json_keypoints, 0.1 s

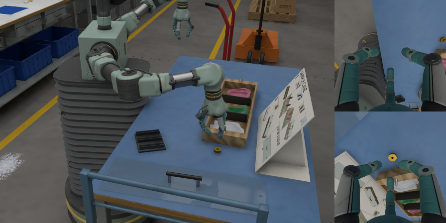R 534 -469 109, 15 4 -99, -37 93 -2, 42, tips 0 -29 146, 25 14 147, -25 14 147. L 378 317 230, 0 0 -100, 97 24 0, 55, tips 0 36 146, 31 -17 147, -31 -17 146. Base. Camera 405 -1612 831, -4 87 -49, 100 6 1
{"right": {"points": [516.3, -473.8, 227.2, 545.5, -498.1, 109.2, 523.0, -440.8, 108.0], "thumb": [0.0, -29.0, 146.3], "index": [25.2, 14.4, 146.8], "middle": [-24.6, 14.3, 146.7]}, "left": {"points": [378.0, 317.3, 350.3, 413.9, 326.3, 230.2, 341.3, 308.4, 230.4], "thumb": [0.0, 35.6, 146.4], "index": [30.5, -17.5, 146.8], "middle": [-30.8, -17.3, 146.4]}, "base": [0.0, 0.0, 0.000]}

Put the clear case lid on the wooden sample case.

{"right": {"points": [481.3, -537.2, 219.4, 499.0, -566.0, 100.2, 487.7, -505.5, 99.8], "thumb": [0.0, -29.1, 146.3], "index": [25.3, 14.4, 146.7], "middle": [-24.7, 14.3, 146.7]}, "left": {"points": [378.1, 317.3, 350.2, 414.1, 326.2, 230.1, 341.4, 308.3, 230.3], "thumb": [0.0, 35.3, 146.1], "index": [31.2, -18.0, 146.0], "middle": [-31.0, -17.3, 146.3]}, "base": [0.0, 0.1, 0.000]}
